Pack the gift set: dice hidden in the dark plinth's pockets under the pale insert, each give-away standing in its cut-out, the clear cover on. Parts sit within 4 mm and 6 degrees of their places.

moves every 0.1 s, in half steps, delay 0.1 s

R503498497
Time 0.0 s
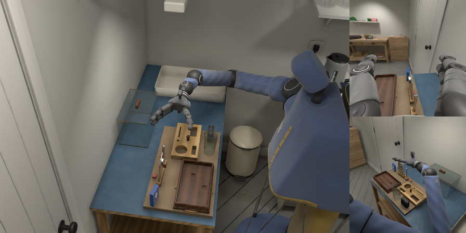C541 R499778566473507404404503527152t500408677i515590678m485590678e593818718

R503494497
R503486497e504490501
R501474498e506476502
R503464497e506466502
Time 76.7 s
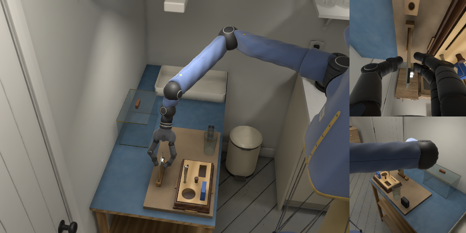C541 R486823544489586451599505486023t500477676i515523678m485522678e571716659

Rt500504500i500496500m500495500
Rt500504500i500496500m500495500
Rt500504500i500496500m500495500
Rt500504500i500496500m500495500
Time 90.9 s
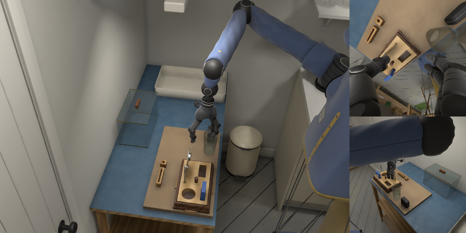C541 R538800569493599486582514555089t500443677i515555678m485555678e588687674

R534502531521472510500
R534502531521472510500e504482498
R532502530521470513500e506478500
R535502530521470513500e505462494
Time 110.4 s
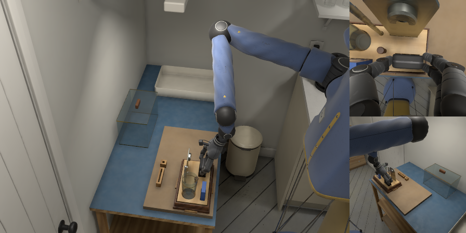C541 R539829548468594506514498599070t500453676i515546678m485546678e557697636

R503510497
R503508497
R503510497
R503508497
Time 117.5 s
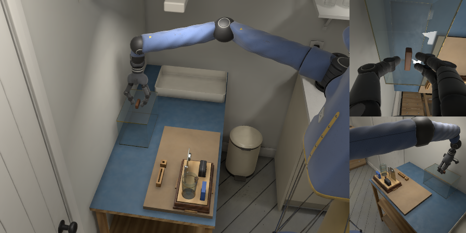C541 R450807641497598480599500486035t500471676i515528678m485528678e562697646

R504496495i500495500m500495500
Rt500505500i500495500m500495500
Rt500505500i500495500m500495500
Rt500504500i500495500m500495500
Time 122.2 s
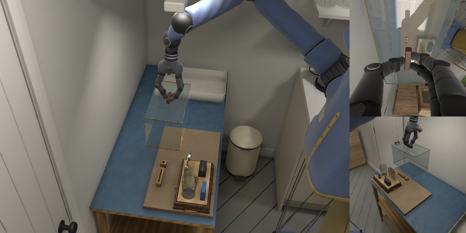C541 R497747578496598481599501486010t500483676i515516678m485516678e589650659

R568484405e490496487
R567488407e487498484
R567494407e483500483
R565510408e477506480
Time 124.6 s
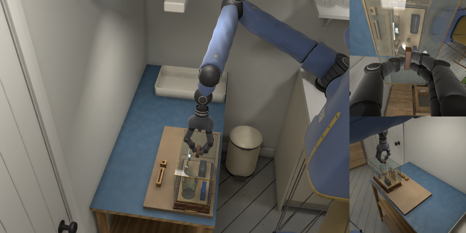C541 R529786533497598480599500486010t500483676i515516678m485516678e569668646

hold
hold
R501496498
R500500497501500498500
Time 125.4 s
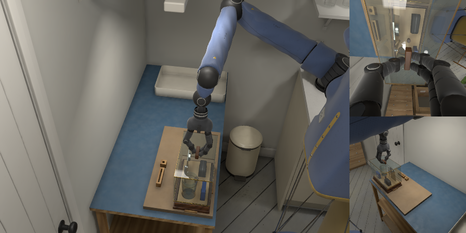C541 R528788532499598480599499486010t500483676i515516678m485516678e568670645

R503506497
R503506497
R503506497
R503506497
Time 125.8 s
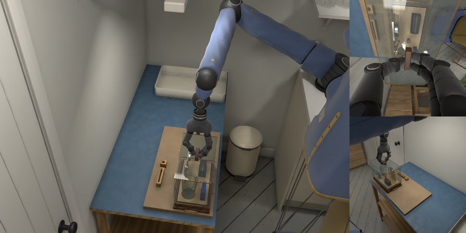C541 R528791532499598480599498487010t500483676i515516678m485516678e567672645

R501506498
R501506498
R503506497
R503506497
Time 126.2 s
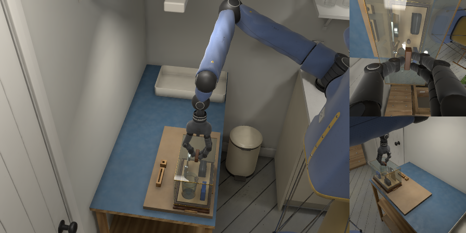C541 R528793532499598480599498487010t500483676i515516678m485516678e567673645

R503506497
R501506498
R501506498
R501506498
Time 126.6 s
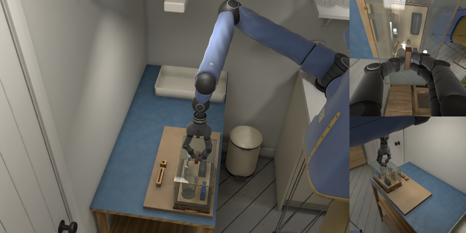C541 R528796532499598480599498487010t500483676i515516678m485516678e566675645

hold
R503496497
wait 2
R503498497t500512495i500489496m500489496
Rt500504499i500497499m500497499
Rt500499500i500501500m500501500
Rt500498500i500502500m500502500
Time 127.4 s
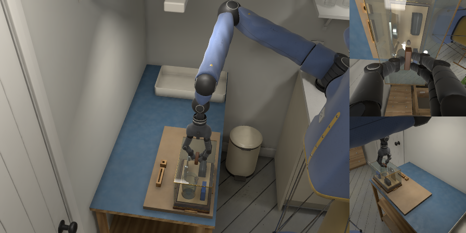C541 R528797532499598479599498487011t500483676i515516678m485516678e566676645

Rt500497500i500503500m500503500
Rt500496500i500505500m500505500
Rt500494500i500506500m500506500
Rt500496500m500505500
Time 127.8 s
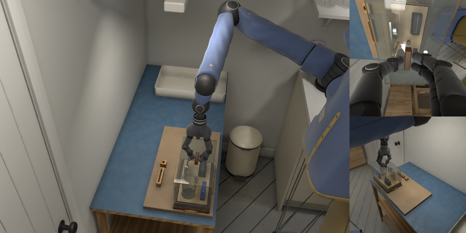C541 R528797532499598480599498487020t500478676i515521678m485521678e566676645

hold
Rt500499500
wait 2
R501482498t500494500i500505500m500505500e506484500
R503462497t500486500i500514500m500514500e510472501
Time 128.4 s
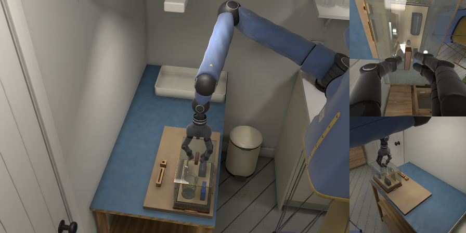C541 R528797532499598480599498487027t500474676i515524678m485524678e566676645

R505436497t500485500i500515500m500515500
R511422499
R520414504
R532414506
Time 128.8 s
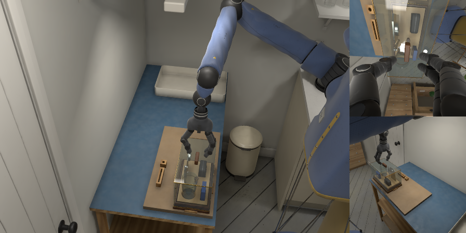C541 R529785532498598479599499486057t500459676i515539678m485539678e569668646

R539422507e534456521
R543432508e534460521
R539448507e528472519
R529466503e520484514
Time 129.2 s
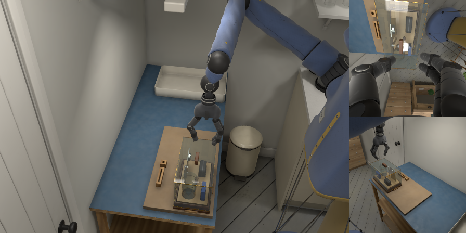C541 R537769534498598479599499486060t500458676i515540678m485540678e577658650

R514482499500500497500
hold
hold
hold
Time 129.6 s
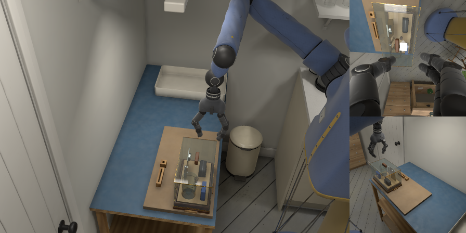C541 R540764535499598479599498486060t500458676i515540678m485540678e579656652

hold
hold
hold
hold
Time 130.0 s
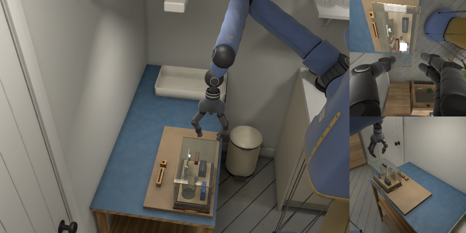C541 R540765535499598479599498486060t500458676i515540678m485540678e579656651

hold
hold
hold
hold
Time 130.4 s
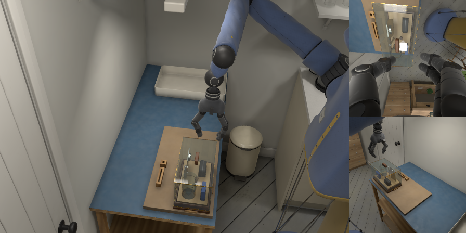C541 R540765535499598479599498486060t500458676i515540678m485540678e579656651

done
